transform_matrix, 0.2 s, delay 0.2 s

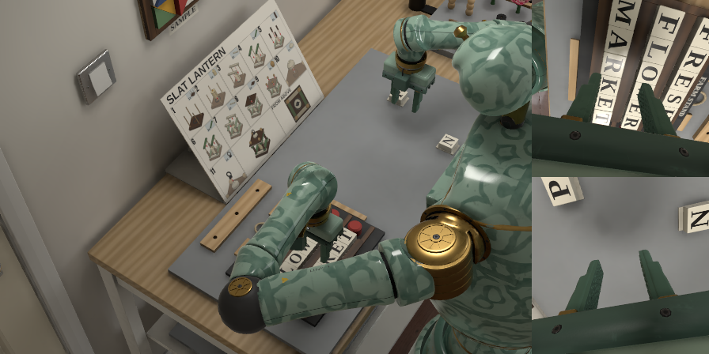R 404 -303 113, 1 -1 -100, -100 -1 -1, 44. L 352 174 117, 0 0 -100, 100 -1 0, 45. Base. Camera -166 949 1457, 41 -50 -76, -81 -58 -5
right matrix: 0.006 -1.000 0.010 0.404 -1.000 -0.006 -0.011 -0.303 0.011 -0.010 -1.000 0.113; gripper: 0.044
left matrix: 0.007 1.000 -0.002 0.352 1.000 -0.007 -0.004 0.174 -0.004 -0.002 -1.000 0.117; gripper: 0.045
base: 0.000 0.000 0.000

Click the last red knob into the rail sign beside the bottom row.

right matrix: 0.006 -1.000 0.010 0.405 -1.000 -0.006 -0.012 -0.303 0.012 -0.010 -1.000 0.113
left matrix: 0.007 1.000 0.000 0.358 1.000 -0.007 0.004 0.241 0.004 0.000 -1.000 0.142
